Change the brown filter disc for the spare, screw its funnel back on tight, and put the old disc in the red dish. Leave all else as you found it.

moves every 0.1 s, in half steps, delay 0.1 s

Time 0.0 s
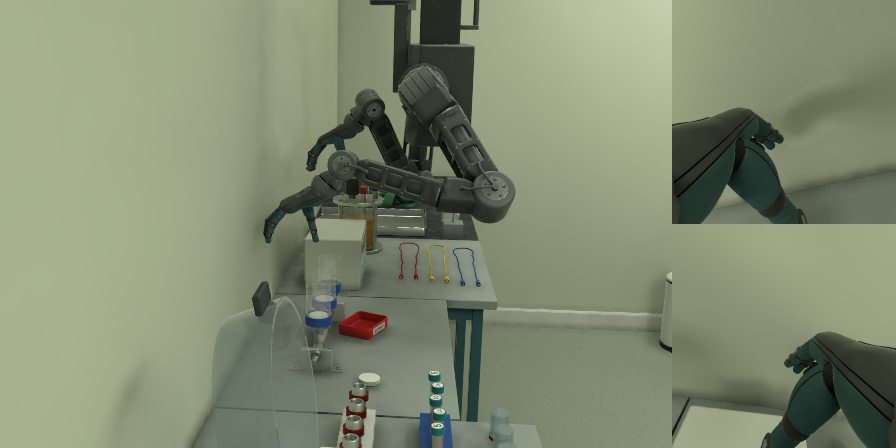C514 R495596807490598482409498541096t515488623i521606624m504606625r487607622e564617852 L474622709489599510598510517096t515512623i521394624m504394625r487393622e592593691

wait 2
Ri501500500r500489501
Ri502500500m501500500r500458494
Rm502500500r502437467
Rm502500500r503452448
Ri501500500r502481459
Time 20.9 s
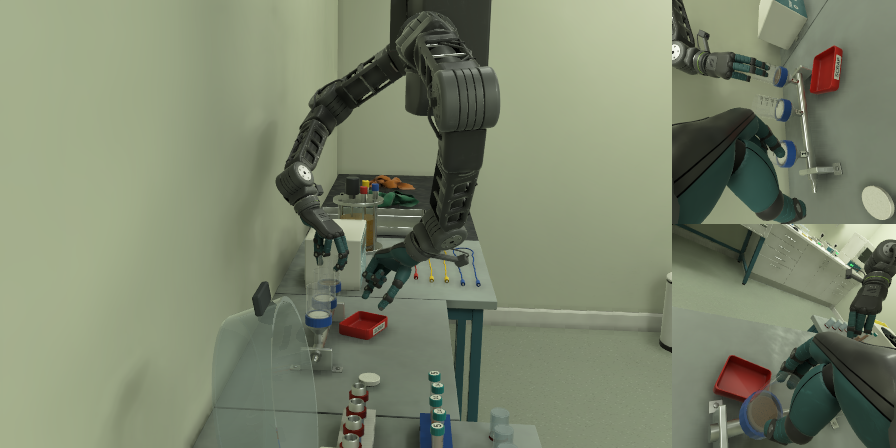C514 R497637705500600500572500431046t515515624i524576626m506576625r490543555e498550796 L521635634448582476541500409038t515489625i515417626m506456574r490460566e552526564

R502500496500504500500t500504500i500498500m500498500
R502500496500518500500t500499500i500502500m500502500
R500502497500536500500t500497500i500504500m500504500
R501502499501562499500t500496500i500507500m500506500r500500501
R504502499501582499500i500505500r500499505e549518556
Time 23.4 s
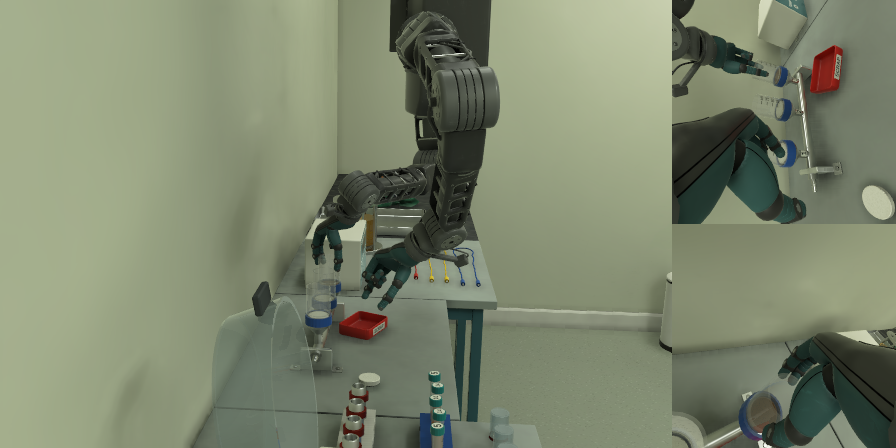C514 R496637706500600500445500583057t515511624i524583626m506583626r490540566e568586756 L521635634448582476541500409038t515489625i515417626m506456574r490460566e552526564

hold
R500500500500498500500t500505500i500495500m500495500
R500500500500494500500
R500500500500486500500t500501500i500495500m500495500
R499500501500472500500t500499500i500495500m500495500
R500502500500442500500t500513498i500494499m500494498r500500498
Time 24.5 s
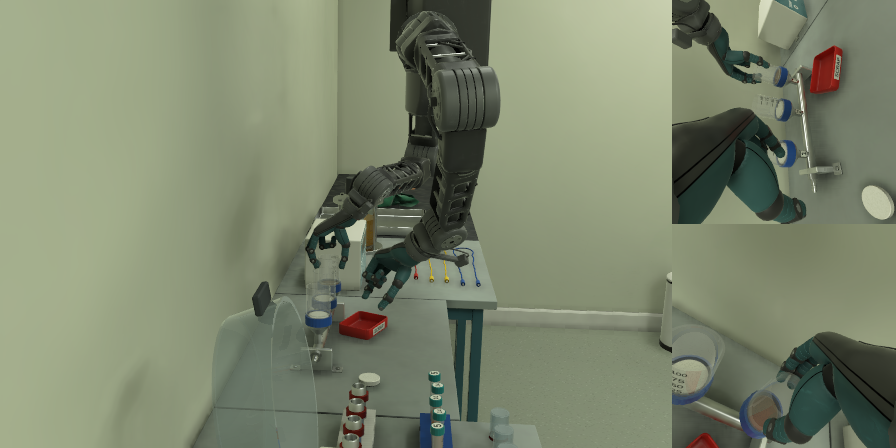C514 R497637705500600501401500511046t516516624i524576625m506577625r490541562e563585782 L521635634448582476541500409038t515489625i515417626m506456574r490460566e552526564

R500500500499398499500t500530493i498484497m500484496r500500497
R503500500499398499500t500527494i499486497m500486496r500501497e416452589
R503502500499398499500t500524495i499488498m500488497r500501497
R501502499499398499500t500521496i499490498m500489497
R501500499497402497500t500519497r500501498e381430539
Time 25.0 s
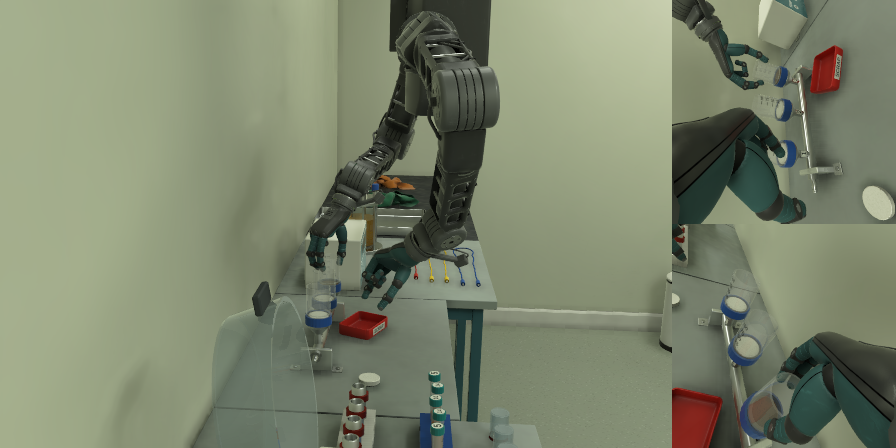C514 R497637705499600501432500427046t515515624i524576625m506577625r490541557e544575806 L521635634448582476541500409038t515489625i515417626m506456574r490460566e552526564

R501500499497404497500t501518497i499491499m500490498
R501502499499408499500t502521496i499490498m500489497r500501499
R500500500499414499500t502525495i499489498m500488497
R499500499500416497500t502527495i499488498m500487497
R499500499500418497500t503529493i499487497m500486496
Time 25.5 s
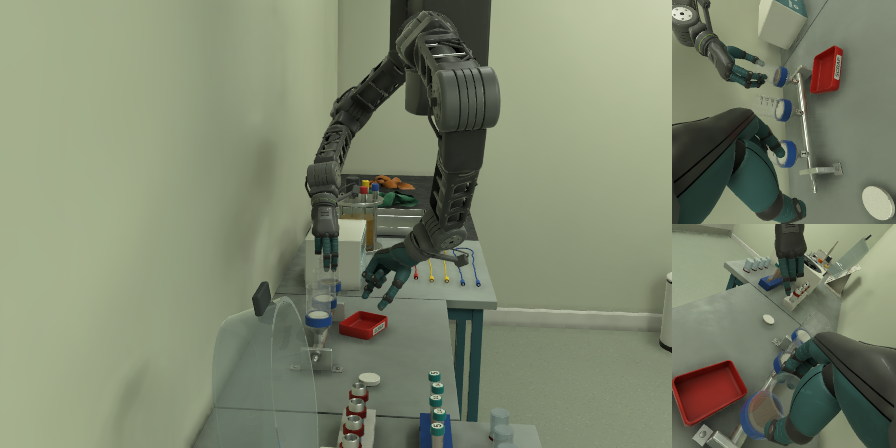C514 R497637705499600500509500400046t514515624i524576625m506577625r490543556e513556810 L521635634448582476541500409038t515489625i515417626m506456574r490460566e553526564

R500500497499418499500
R500500497499422499500t501529494i499487498
R500500494499428499500t501528494
R500500494499452499500
Rt500526495i498488498m500488497
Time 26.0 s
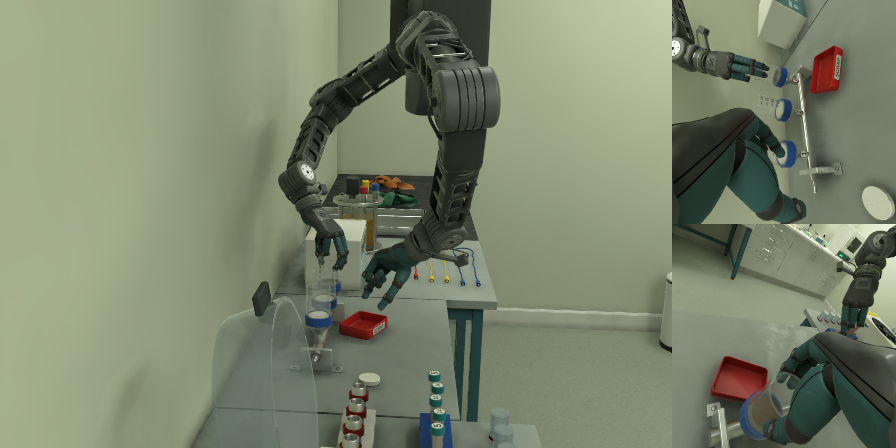C514 R497637705500600500569500428046t516515624i524575625m506576625r490543556e498549798 L521635635448582476541500409038t515489625i515417626m506456574r490460566e552526564

Rt499525495i498489498m500489497
Rt499523495
Rt499519497i499492499m500491498
Rt499507499i500497499m500497499
R500500494500504500500t500499500i500501500m500501500
R502500496500516500500t500497500i500503500m500503500
R500500497500534500500t500496500i500505500m500505500
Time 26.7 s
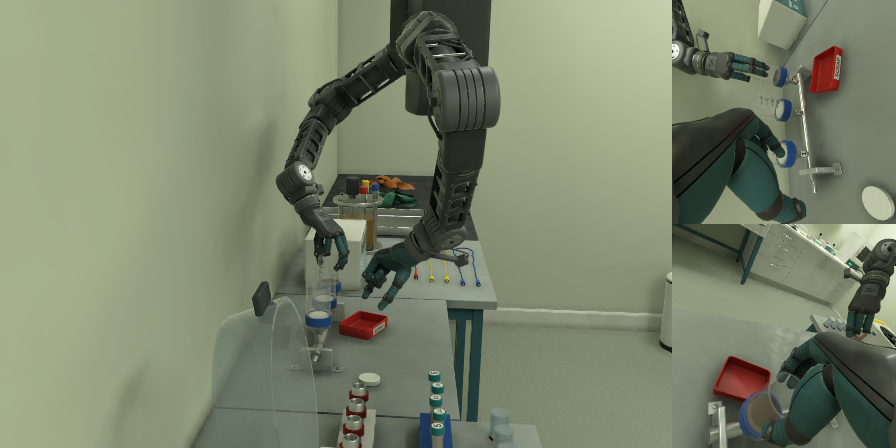C514 R497637704500600500570500429050t517512624i524577625m506577625r490543556e498549796 L521635634448582476541500409038t515489625i515417626m506456574r490460566e552526564

R500500500501560501500t499497500i500506500m500505500r500499504
R503500500500580500500t499499500i500504500r500499505e547518557
R503500500500588500500t499501500r500499505e584548561
R503500500500590500500t499502500r500499505e601562550
R500500500500590500500r500499505
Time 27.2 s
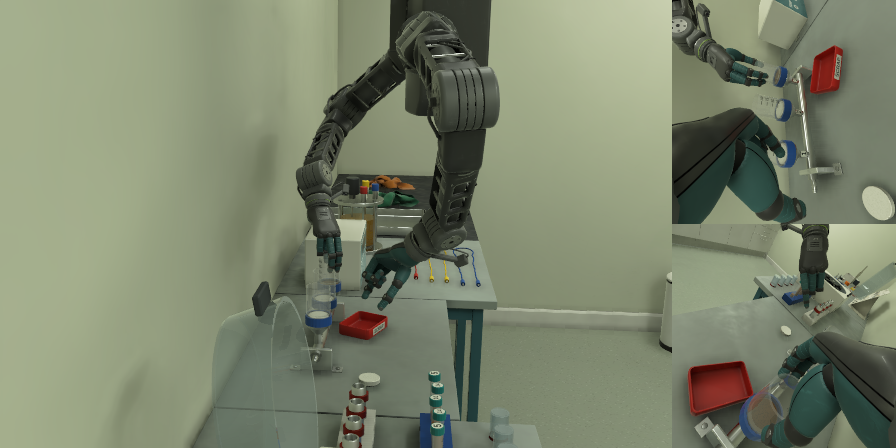C514 R497637704500600500507500400058t515510624i524583625m506582625r490541562e514557809 L521635634448582476541500409038t515489625i515417626m506456574r490460566e552526564

R499500501500590500500r500499504
R499502501501592501500
R499502501501598501500
R497500500501602501500
R499500501501602501500
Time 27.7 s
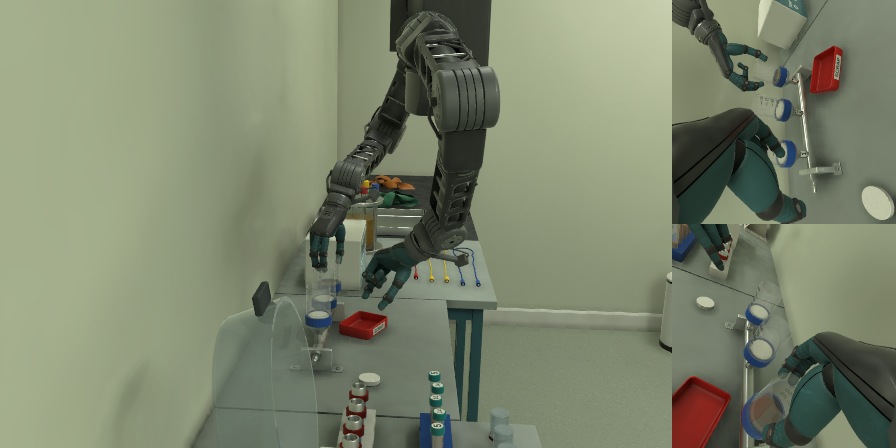C514 R497637705501600499436500423057t515511624i524583625m506582625r490540566e537571810 L521635634448582476541500409038t515489625i515417626m506456574r490460566e552526564

R499500501503602503500
R499502501504602502500e584544408
R499502501503602500500
R497500503503602500500
R501500501503602500500e535522388
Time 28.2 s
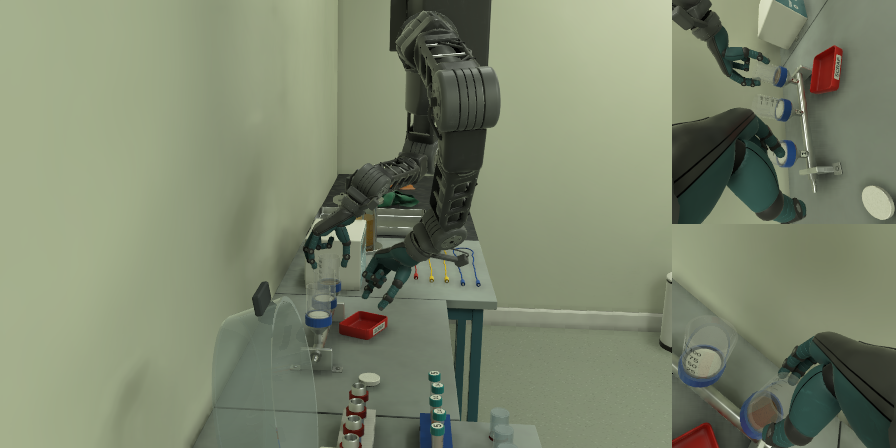C514 R496637705500600499400500505057t515511624i524583625m506582625r490540566e562583789 L521635634448582476541500409038t515489625i515417626m506456574r490460566e552526564

R500500500503602500500
R499500501503596500500e513506387
R503500500503586497500 L500500500
R501500501503566497500e491496429
R500500500501534499500
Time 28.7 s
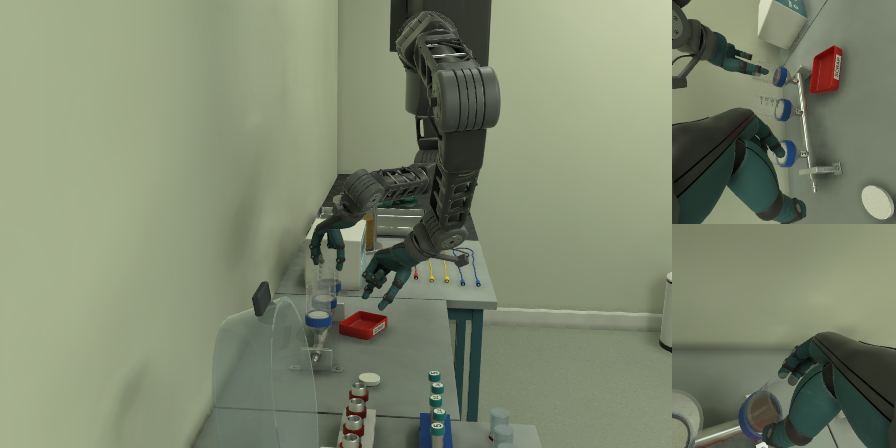C514 R496637706500600499437501578057t515511624i524583625m506582625r490540566e569586761 L521635634448582476541500409038t515489625i515417626m506456574r490460566e552526564

hold
hold
hold
Rt500505500i500495500m500495500
R500500500500496500500
R501500499500486500500t500501500i500495500m500495500
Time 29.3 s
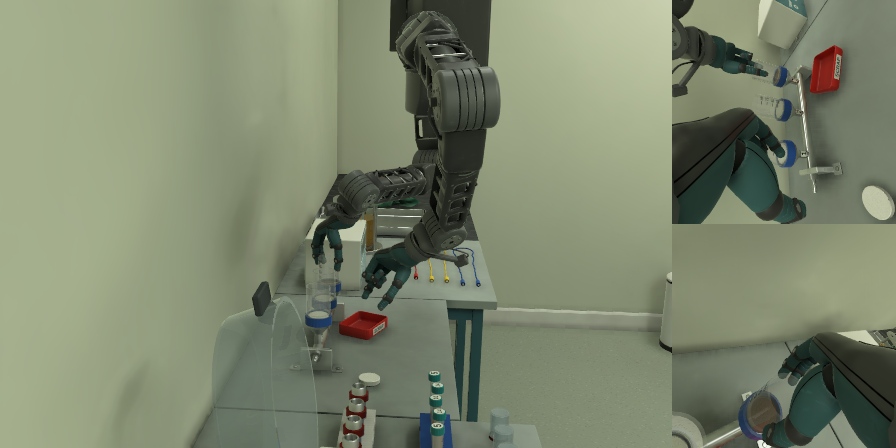C514 R496637706500600500444500583053t515512624i524580625m506580625r490540566e567586757 L521635634448582476541500409038t515489625i515417626m506456574r490460566e552526564

R500500500500472500500t500499500i500495500m500495500
R500500500500442500500t500513499i499494500m500494499r500500499
R501500499500414500500t501528495i499489498m500489497r500500497e482502601
R501500499499402501500t503538490i498485497m499485495
R501500499497400500500t502535490i498484496m499484494r500500497
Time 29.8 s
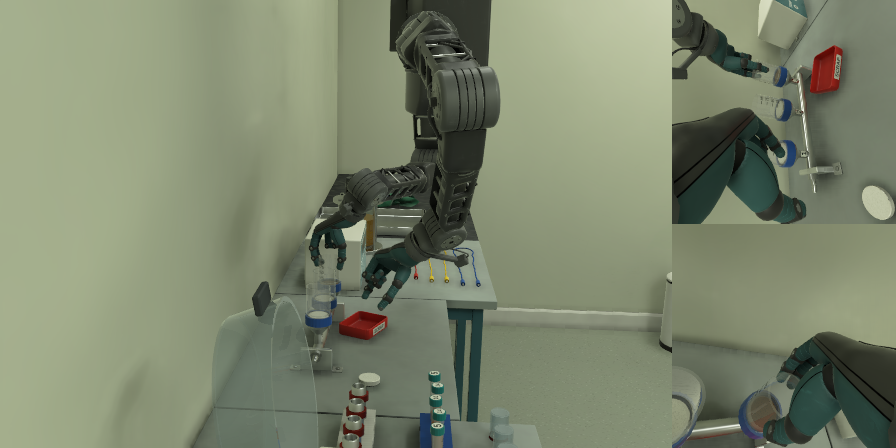C514 R497637706500600500416500554047t515515624i524576626m506577625r490540565e566587770 L521635634448582476541500409038t515489625i515417626m506456574r490460566e552526564

R501500499499398499500t502535490i498482496m500482494r500500497e452476616
R501500499500398500500t502532491m501482495
R501500499497398500500t501530493i499483497m501483496r500500497
R503500497499398499500t501526494i499486497m500486496e416450589
R501500499499398499500t501522496i499488498m500487497r500501497
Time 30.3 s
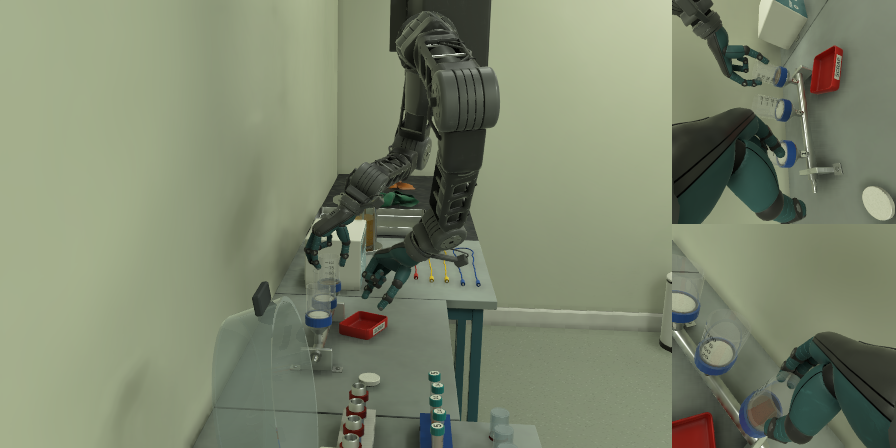C514 R497637705500600501406500465046t515516624i524577625m506577625r490540560e553580799 L521635634448582476541500409038t515489625i515417626m506456574r490460566e552526564

R503500497499398499500t502519496i498490498m500489497
R503500497497400497500t502517497i498491499m500490498r500501498
R503500497497404497500t502516498r500501499e371424516
R503500497499408499500t503521496i499489498m500488497r500501499
R501500499500412497500t503526495i499488498m500487497r500502499
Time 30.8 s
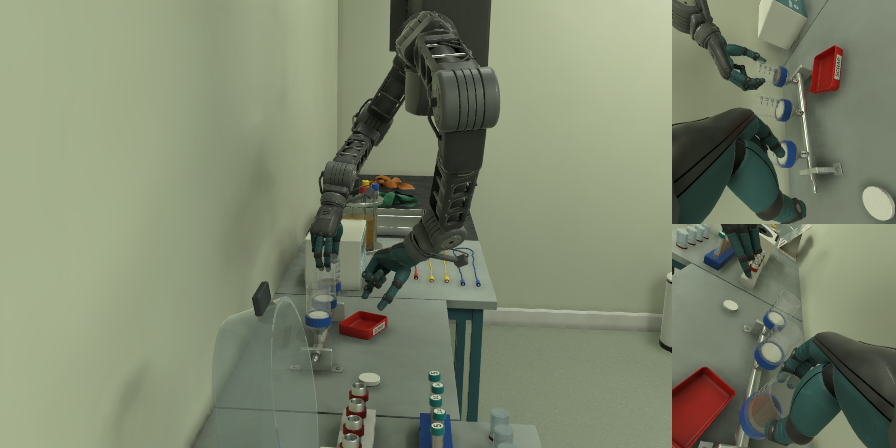C514 R497636705499600500471500404047t514514624i524576625m506577625r490542557e524563812 L521635635447582476541500409038t515489625i515417626m506456574r490460566e552526564

R501500499500416497500t503527495e404438461
R501500499500418497500t503527494m500487496
R503500497499418499500
R503500497499422499500t501526495m500488497
R503498497499430499500
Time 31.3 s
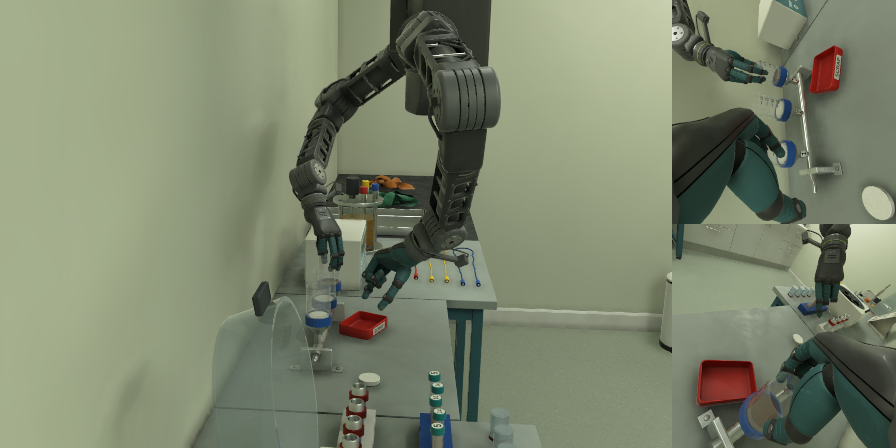C514 R497636704499600500546501411046t516515624i524576625m506576625r490544556e501549802 L521635634448582476541500409038t515489625i515417626m506456574r490460566e553526564

R503498497500456497500
Rt500525495m500489497
Rt500524495i499489498
Rt500523496
Rt500517498i499492499m500492498
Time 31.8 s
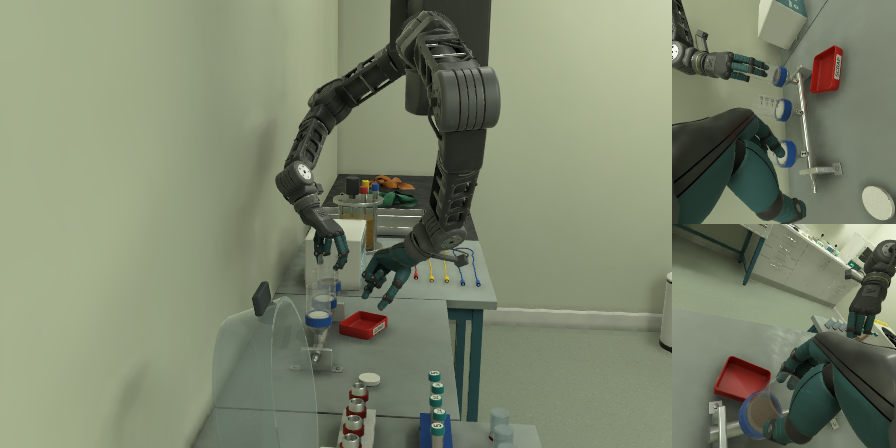C514 R497636705500600500572500431046t516514624i524576625m506576625r490544556e498549796 L521635635448582476541500409038t515489625i515417626m506456574r490460566e553526564

R503500497t500506500i499497500m500497500
R503500497500504500500t500499500i500501500m500501500
R501500499500518500500t500498500i500504500m500504500
R500502500500536500500t500497500i500506500m500506500
R500502503500562500500i500506500m500506500r500498504
R501502501500582500500r500497506e550518560
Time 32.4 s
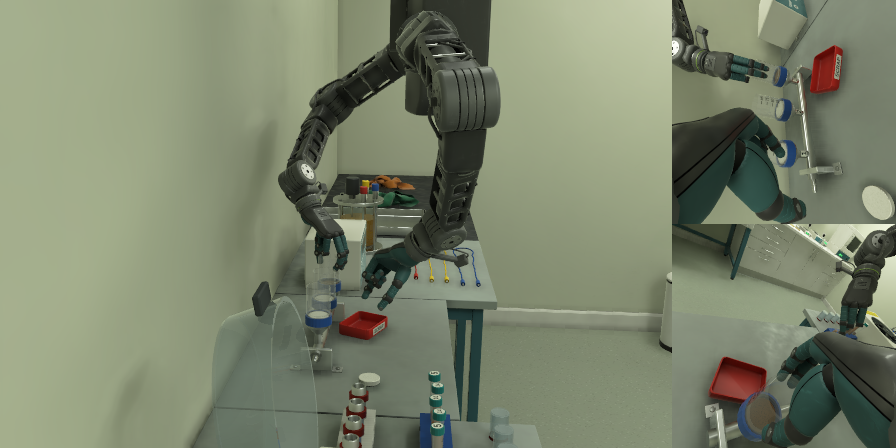C514 R497636704500600500562500422054t515510625i524579626m506579626r490544556e499550798 L521635634448582476541500409038t515489625i515417626m506456574r490460566e553526564

R503500500500590500500t500501500r500497507e584548561
R503500500500590500500r500499506
R499500501500590500500t499502500r500500504e605560534
R496500501500590503500
R500502503501594501500r500500501
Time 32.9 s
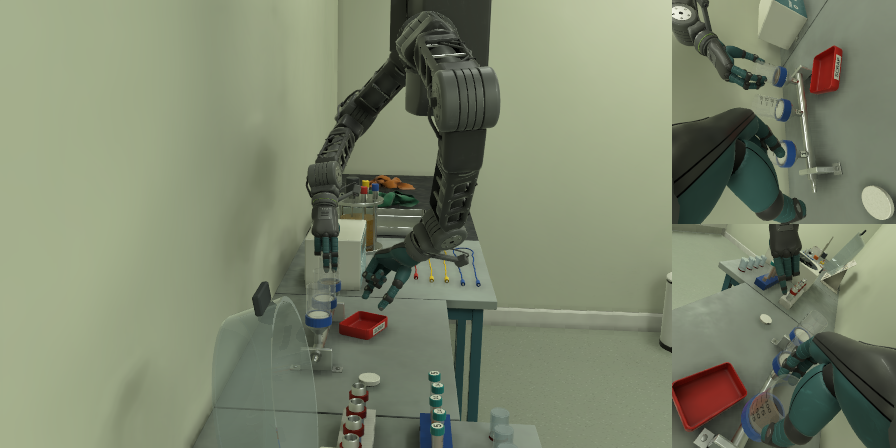C514 R497636704501600500489500401058t515510625i524583626m506583626r490540565e519560811 L521635634448582476541500409038t515489625i515417626m506456574r490460566e552526564

R499502501501598501500
R496500501501600501500
R499500501501602501500e611560438
R499500501503602503500
R499500501504602502500e583544407
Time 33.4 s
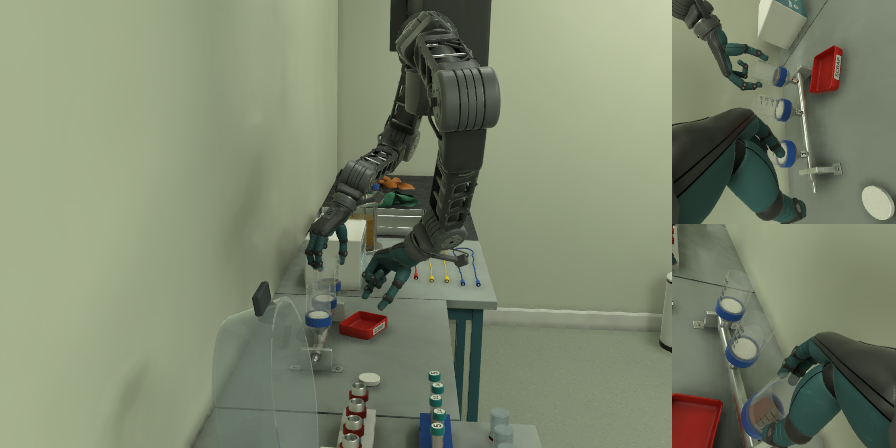C514 R497636705501600499412500453057t515511625i524583626m506583626r490540566e555580799 L521635634448582476541500409038t515489625i515417626m506456574r490460566e552526564

R499502501503602500500
R499502501503602500500e555528389
R500502503503602500500e534520389
R500500503503602500500
R499500501503596500500e515504387
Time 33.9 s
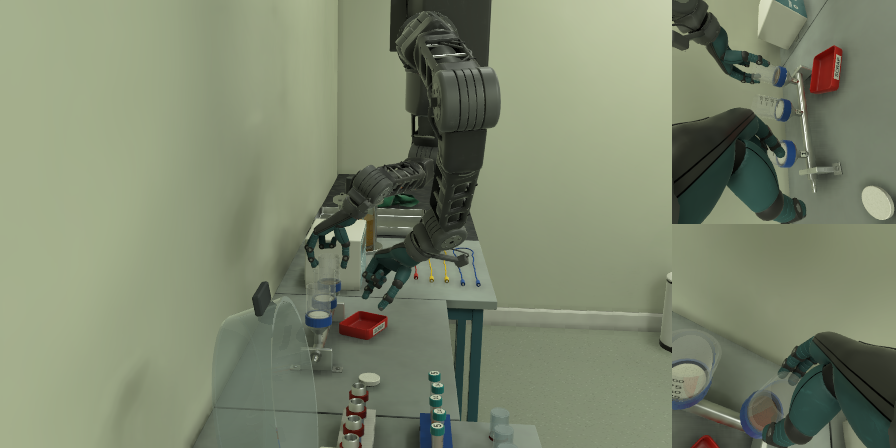C514 R497637705500600499406500533057t515511625i524583626m506583626r490540566e566586777 L521635634448582476541500409038t515489625i515417626m506456574r490460566e552526564

R503500500503584497500
R500500500503562497500e490498433
R503500500501532499500
hold
hold
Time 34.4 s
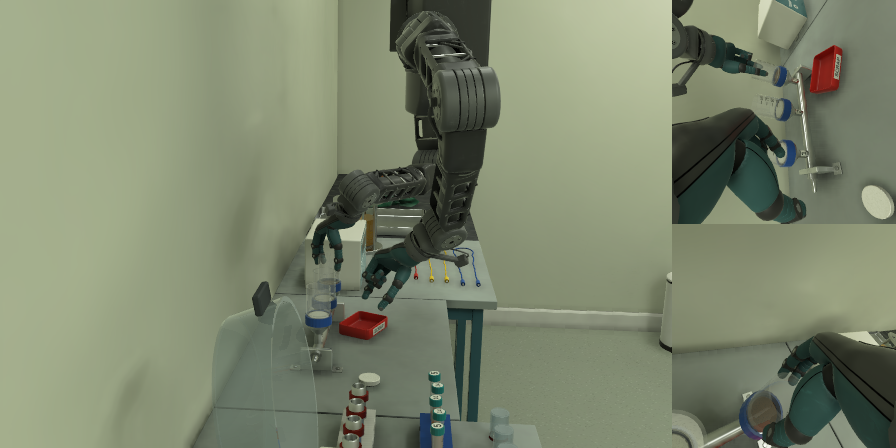C514 R496637706500600500444500583057t515511625i524583626m506583626r490540566e567586757 L521635634448582476541500409038t515489625i515417626m506456574r490460566e552526564

hold
R499500499500498500500t500504500i500495500m500495500
R499500499500494500500
R500500500500486500500t500504500i500495500m500495500
R499500501500472500500t501500500i500498500
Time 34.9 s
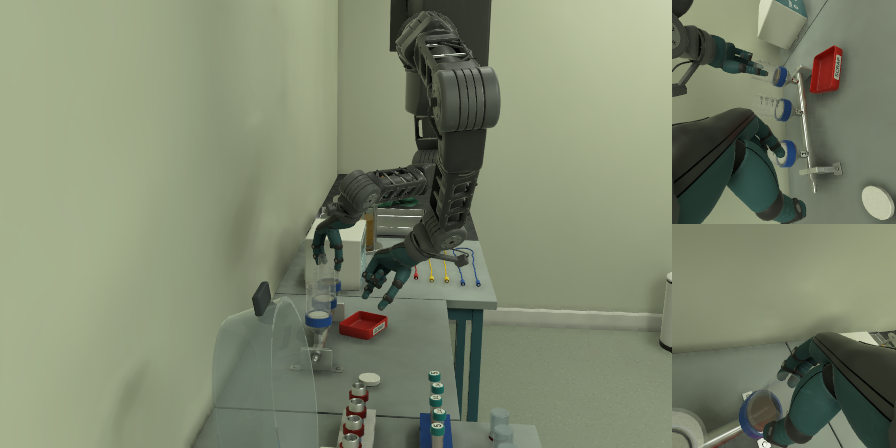C514 R497637706500600500442500582051t515513625i524579626m506579626r490540566e567586757 L521635634448582476541500409038t515489625i515417626m506456574r490460566e552526564

R500500500500444500500t501513498i499494499m500494498r500500499
R500500500500416500500t501527495i498488498m500489497r500500497e482500601
R503500500500400500500t502536490i498483496m500484494
R500500500499398501500m500484495r500500497
R500500500497398500500t501536490i498481496m500482495r500500497e453476617
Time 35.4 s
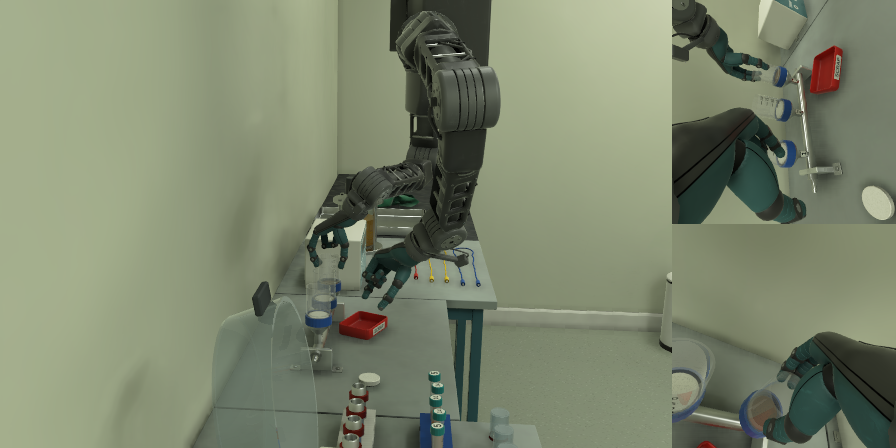C514 R497637705500600501404500529046t516516624i524577625m506577625r490540563e564586776 L521635634448582476541500409038t515489625i515417626m506456574r490460566e552526564

R501500499499398499500t500534490
R501500499499398499500t500531492i498482497m500483496r500500497e427458601
R501500499499398499500t500527493i499485497m500486496
R501500499499398499500t501524495i499487498m501487497r500501497
R501500499499398499500t500520496i499489498m501489497e392436557
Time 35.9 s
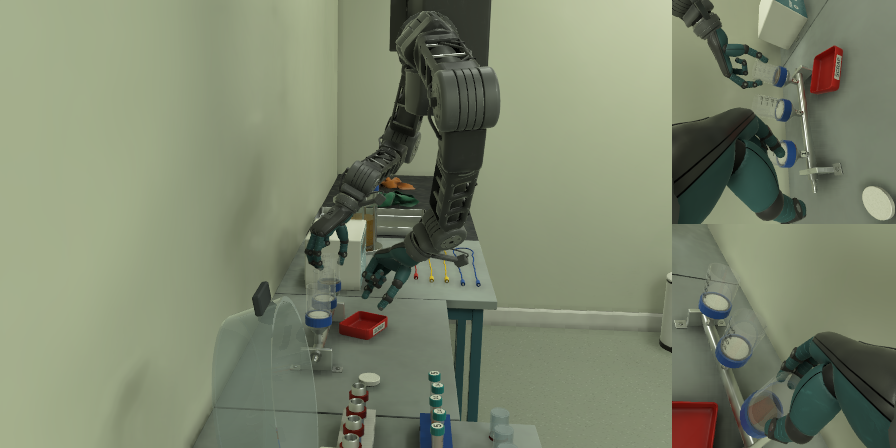C514 R497636705500600501420500441046t514516624i524576625m505577625r490540559e548577803 L521635635448582476541500409038t515489625i515417626m506456574r490460566e552526564

R501500499499400499500t501518497i499490499m500490498
R503500497497402497500t502516497i499491499m500491498r500501499
R503500497497408497500t502518497m500490498
R501500499499412499500t502521496i498491498m500489497r500501499
R501500499500416497500t502525495i498489498m500488497r500501499
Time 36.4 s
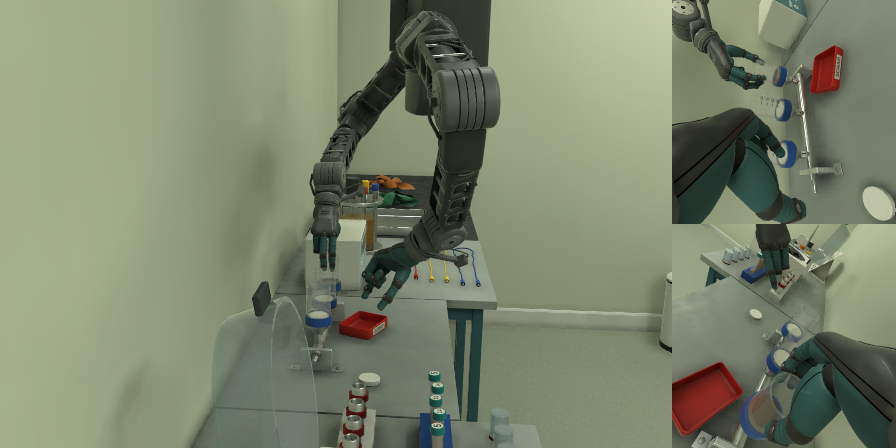C514 R497636705499600500495500400047t514514624i524576625m506576625r490542556e518559811 L521635635447582476541500409038t515489625i515417626m506456574r490460566e553526564

R501500499500418497500t502526495
R500500497500418497500t502527495i499488498m500487497
R502498496499422499500
R502498496499430499500
R502498496499456499500t500526495m500488497
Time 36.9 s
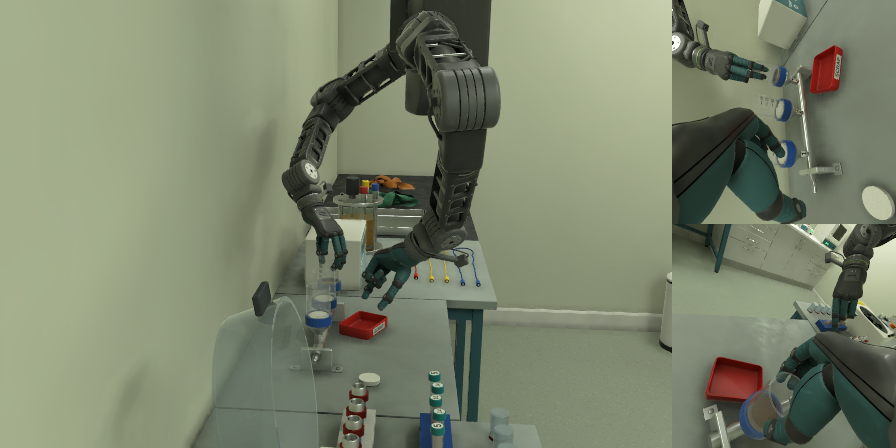C514 R497636705500600500562500422046t515515624i525576625m506576625r490543555e499548800 L521635635448582476541500409038t515489625i515417626m506456574r490460566e553526564

hold
Rt499524495i498489498m500489497
hold
Rt499518497i499492499m500492498
R502500496t500506500i500497500m500497500
R502500496500504500500t500499500i500501500m500501500
R502500496500518500500t500497500i500503500m500503500
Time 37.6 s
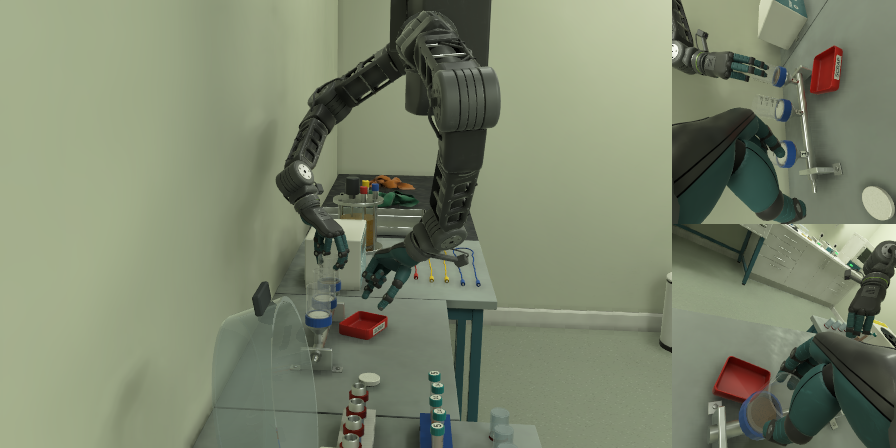C514 R497636704500600500572500430048t516513625i525576626m506576626r490543555e497549796 L521635635448582476541500409038t515489625i515417626m506456574r490460566e553526564

R501500499500536500500t500496500i500505500m500505500
R501502501501562499500t499497500i500506500m500506500r500498504
R503502500501582499500i499504500r500499505e550520557
R503500500500590500500t500501500m501502500r500500506e584548561
R503500500500590500500t500502500r500499506e600560552
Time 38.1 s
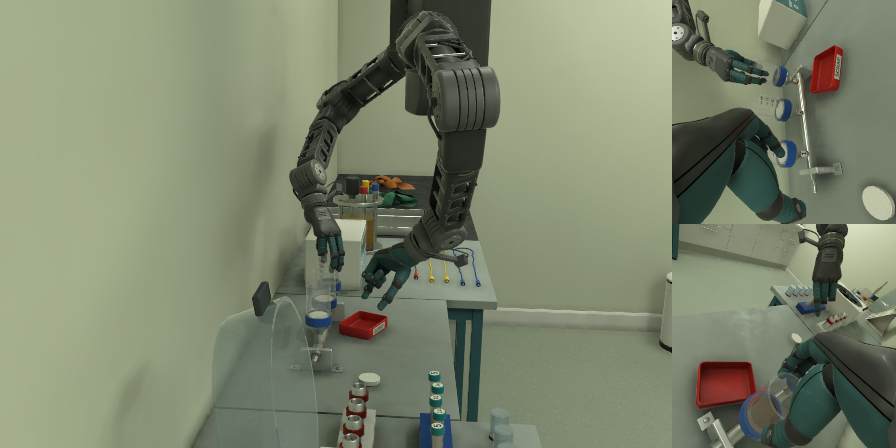C514 R497636704500600500529500404059t515509625i524583626m506583626r490542560e504551804 L521635634448582476541500409038t515489625i515417626m506456574r490460566e553526564

R500500503501590501500
R499500501500590503500r500499503
R499500501500594503500
R500500500501598501500r500500501
R499500501501600501500
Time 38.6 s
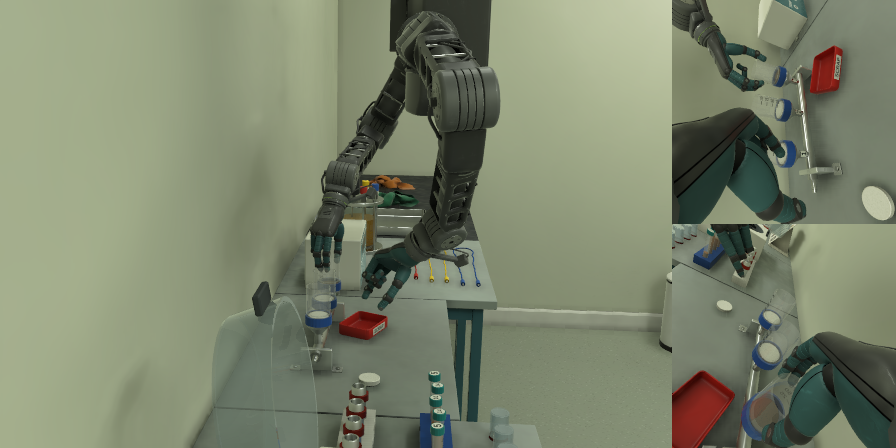C514 R497636705501600500442500419058t515510625i524583626m507583626r490540566e538571810 L521635635448582476541500409038t515489625i515417626m506456574r490460566e552526564

R497500503501602501500
R497500503503602500500e596552421
R499500501503602500500
R499500501504602502500
R501502501503602500500e558530389
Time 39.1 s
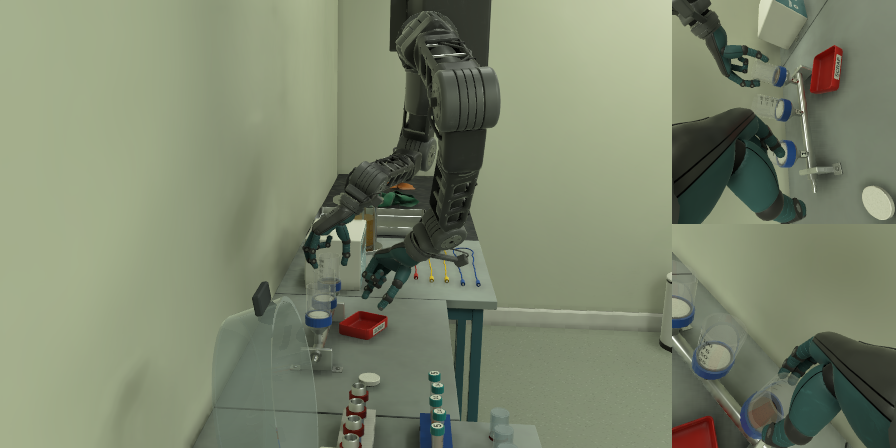C514 R497636705501600499401500488057t515510625i524583626m507583626r490540566e558582794 L521635634448582476541500409038t515489625i515417626m506456574r490460566e552526564

R500502503503602500500e531520389
R498500504503602500500e518512387
R500498503503596500500
R503500500504584499500
R503500500503562497500
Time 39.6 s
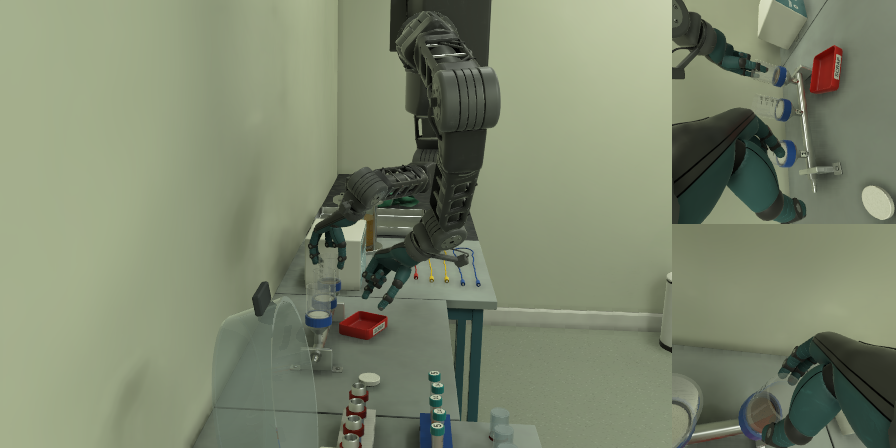C514 R496636706499600499428500570057t515510625i524583626m507583626r490540566e568586766 L521635634448582476541500409038t515489625i515417626m506456574r490460566e552526564

R501500499501532499500
hold
hold
R500500500
Rt500505500i500495500m500494500
R500500500500498500500
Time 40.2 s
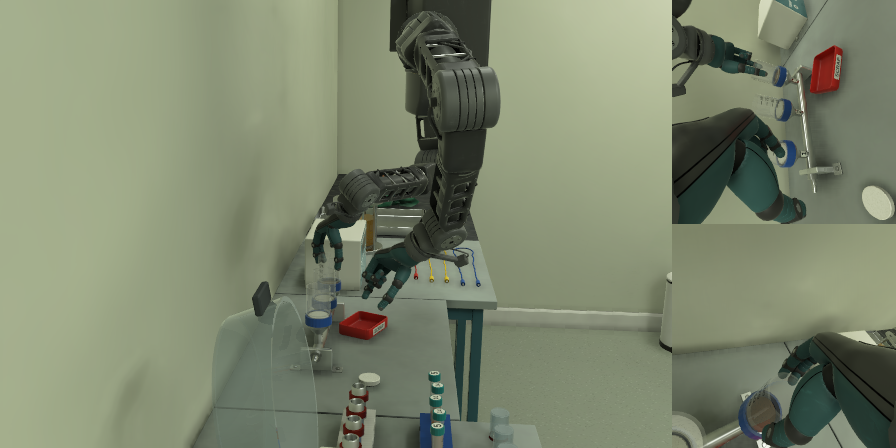C514 R497636706500600500445500583057t515511625i524583626m507583626r490540566e569586755 L521635634448582476541500409038t515489625i515417626m506456574r490460566e552526564

R500500500500492500500i500495500m500494500
R500500500500482500500t500499500i500495500m500499500e493504525
R500500500500460500500t500512498i500495499m500494498r500500499
R500500500500426500500t501526495i499489498m499488496r500500497
R501500499499400499500t502537490i498484496m499483494e480498620
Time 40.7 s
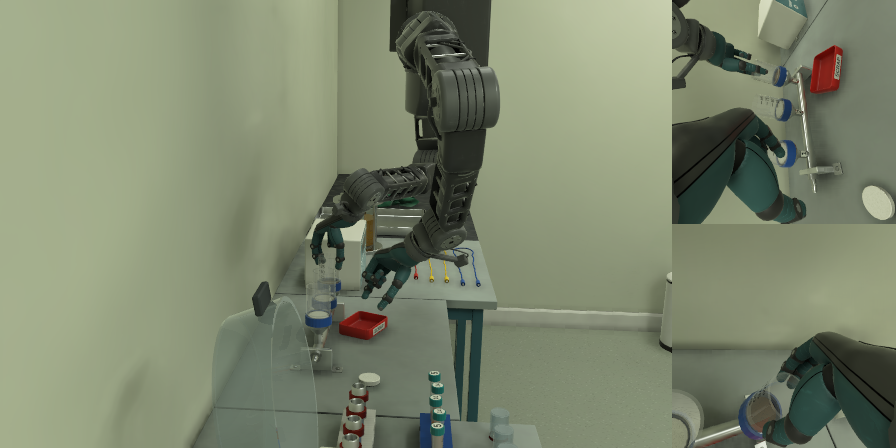C514 R497636706500600500428500569048t516514624i524577625m506577625r490541565e568586761 L521635634448582476541500409038t515489625i515417626m506456574r490460566e552526564

R501500499499390499500t502535491r500500497
R501500499499388501500t502536490i498481496m500481494r500500497
R503500500497388500500t501535491i499482497m500482495e440468624
R504500499499388499500t501532491i499484497m500483495r500500497
R503500497499388499500t501529493i499485497m500484496e409448599
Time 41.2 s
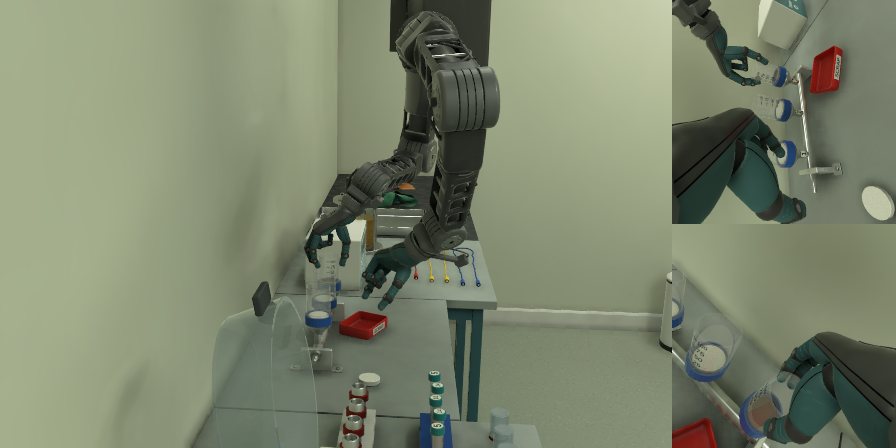C514 R497636705500600501403500476046t516516624i524576625m506577625r490541560e559583792 L521635634448582476541500409038t515489625i515417626m506456574r490460566e552526564

R503500497499390499500t501525495i499487498m500486497r500501497
R503500497497392497500t502522496i499488498m500487497
R503502497497396497500t502519497i499490499m500489498r500501498e373428539
R504500499499404499500t502518497i499492499r500501499
R504500499499410499500
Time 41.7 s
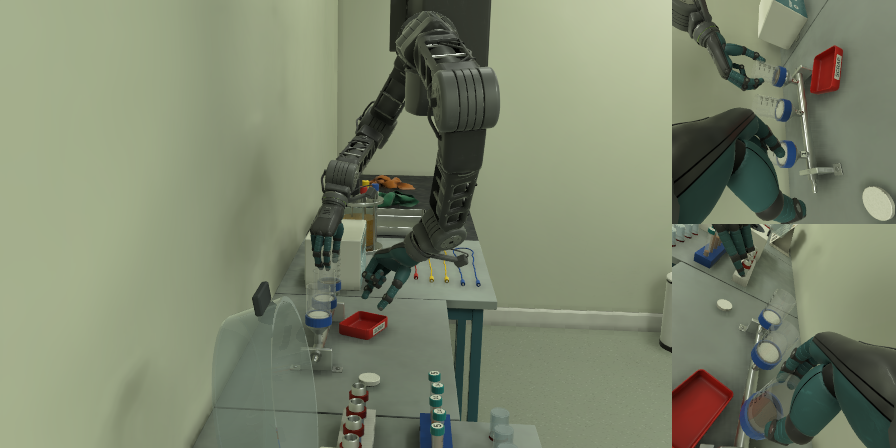C514 R497636705499600500474500404047t514514624i524576625m506576626r490542556e524563812 L521635635447582476541500409038t515489625i515417626m506456574r490460566e552526564

R503502497500412497500t502521496i499491498m500489497r500501499
R501500499500414497500t502523496i499490498m500488497
R501500499500416497500t502526495i499489498m500487496
R503500497500422497500t502528494i499488498m500486496
R502498496499430499500
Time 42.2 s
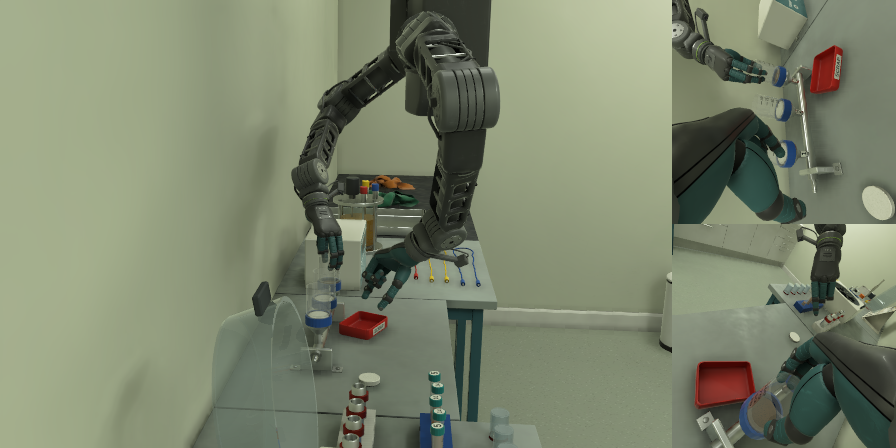C514 R497636705499600501542501409047t515514624i524576625m506576625r490543556e504551805 L521635634448582476541500409038t515489625i515417626m506456574r490460566e552526564

R503492497499444499500
R503488497499460499500
R500490497499478499500
hold
Rt502526495m500487497
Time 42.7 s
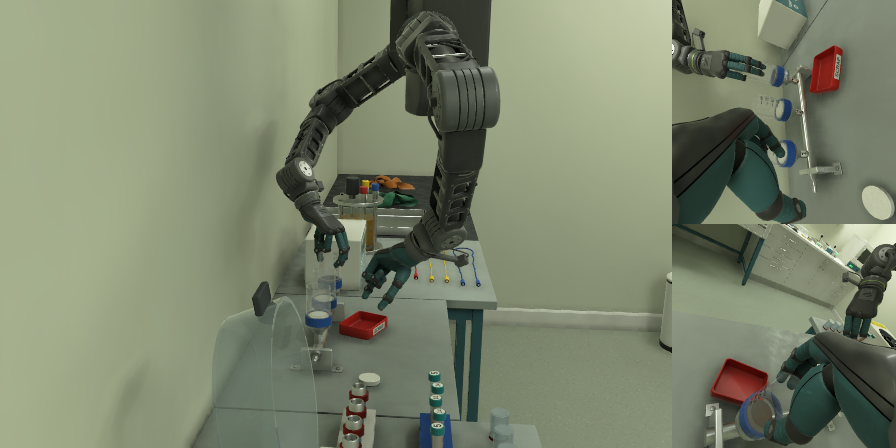C514 R497634704500600499573500431046t515514624i524576625m506576625r490543556e498550797 L521635634448582476541500409038t515489625i515417626m506456574r490460566e552526564

hold
R501496501t502525495i499489498 L500500506
R501480501 L502500526
R503460506t502524495i499490498m500488496 L504500551
R508440520 L503500577
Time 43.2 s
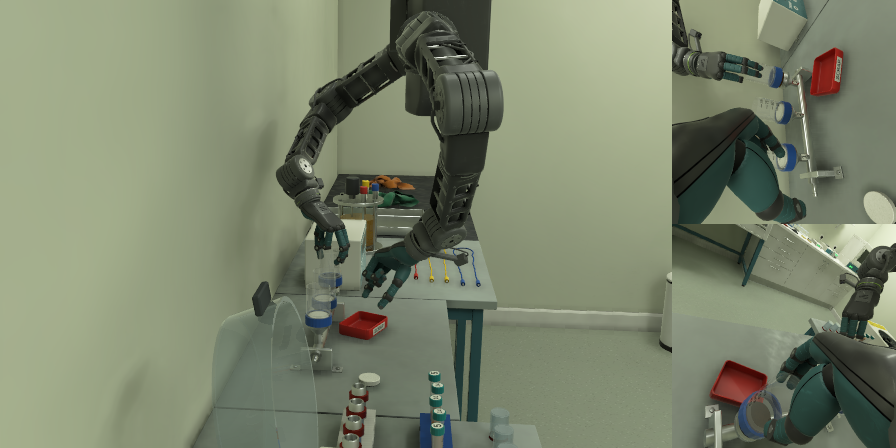C514 R497631704500600499572500431047t515514624i524576625m506576626r490543556e498549797 L521635638448582476541500409038t515489625i515417626m506456574r490460566e554527564

R514434542t502523496m500488497 L502500593
R524448570t502525495i498489498e520458571 L506500604
R535468590 L507498608
R539476598 L507498608
R537478599501500499500 L502500605
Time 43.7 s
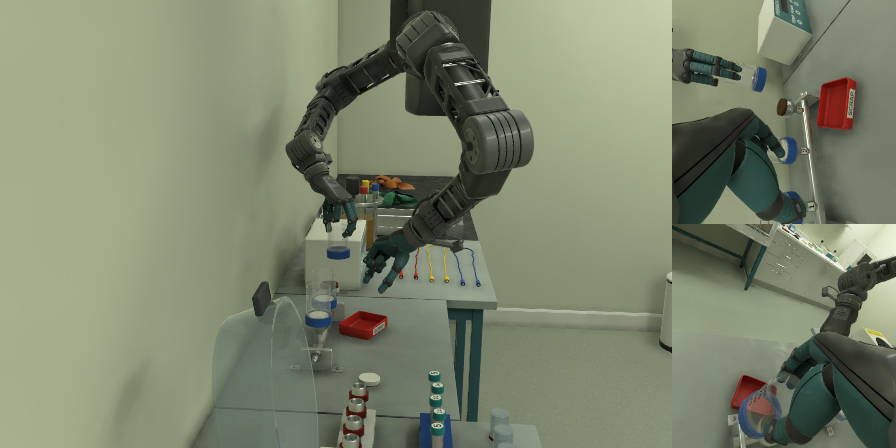C514 R504619720500600499572500431047t515514624i523576625m507576626r490543555e502540813 L523635663448582476541500409038t515489625i515417626m506456574r490460566e568544574

R536478598 L492500603
R536480595 L481502603
R534480589e570458563 L467504599e500572576
R528482577e565460552 L450506590
R522486559e554470537 L433506578
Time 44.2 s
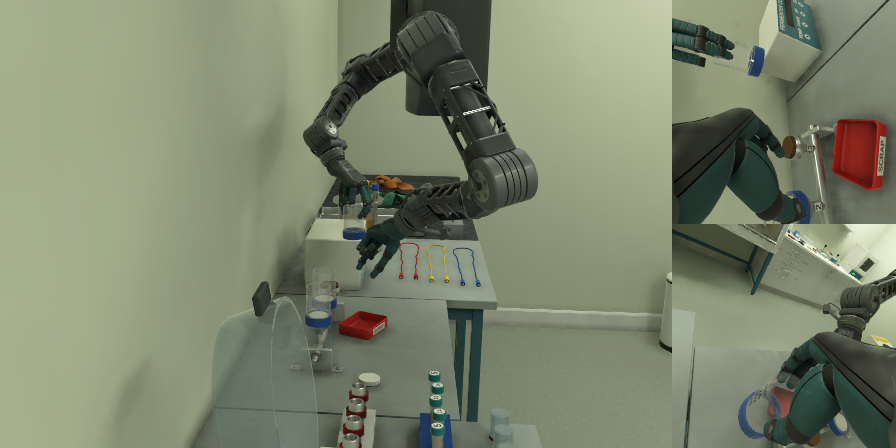C514 R513613745500600500572500431047t515514624i523576625m507576626r490543555e521530833 L518635690448582476541499409038t515489625i515417626m506456574r490460566e576564594

R517492542e540480526 L428508564
R508496520 L427508548
L434506534501502501500
L450506522
L468504513
